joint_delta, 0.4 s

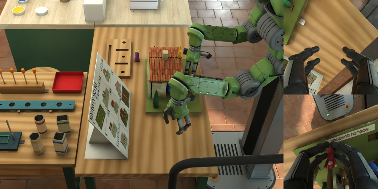R joints -13 -38 38 105 131 132 74, 315 -145 57, 1 -1 -100, 32 95 -1, 0, tips 18 -9 144, 18 6 143, -18 15 146, -18 -16 146. L joints 14 -24 62 73 57 -145 -12, 430 286 124, 0 1 -100, -57 82 1, 60, tips 19 38 147, 18 -38 147, -18 -38 146, -18 37 146. Torso joints 778. Base. Camera 594 1335 1383, -1 -70 -71, -100 1 1

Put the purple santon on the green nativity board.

R500507498490500502499500t500500500i500499500m500491497r500509496 L500501500499500500500501t500501500i500500500m500500500r500500500 B500500500
